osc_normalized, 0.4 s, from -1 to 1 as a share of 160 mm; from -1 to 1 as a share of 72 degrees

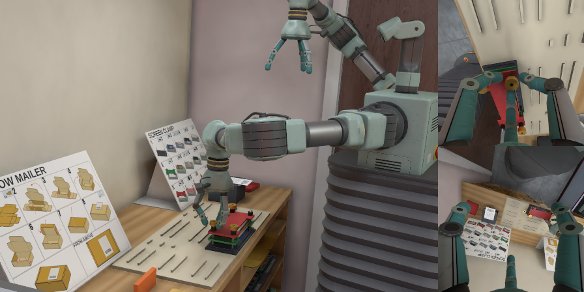R 381 1 512, 0 0 -100, 0 100 0, 142, tips 0 -82 147, 71 41 147, -71 41 147. L 411 385 91, 0 0 -100, 84 54 0, 33, tips 0 24 147, 21 -12 147, -21 -12 147. Base. Camera -282 1517 577, 51 -84 -20, -85 -53 6

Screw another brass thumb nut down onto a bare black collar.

[0.000, 0.000, 0.000, 0.000, 0.000, 0.000, -1.00, 0.000, 0.000, 0.000, 0.000, 0.000, 0.000, 0.000, 0.000, 0.000, 0.000, -0.001, 0.003, -0.001, -0.001, 0.705, 0.65, 0.000, -0.033, -0.013, -0.031, 0.018, -0.012, 0.034, 0.017, -0.013, 0.000, 0.000, 0.000]
